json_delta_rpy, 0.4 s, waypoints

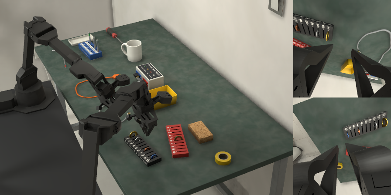R 397 -121 180, 12 1 -99, -7 100 0, 16. L 353 115 126, 34 5 -94, -15 99 0, 40. Camera -90 -1452 1292, 29 78 -56, 93 -37 -4

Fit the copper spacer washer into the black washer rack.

{"right": {"position": {"x": 22.3, "y": 55.8, "z": -50.0}, "rotation": {"roll": 0.8, "pitch": -7.7, "yaw": 2.7}}, "left": {"position": {"x": -48.3, "y": 40.9, "z": 30.0}, "rotation": {"roll": 0.4, "pitch": 0.0, "yaw": -0.1}}}
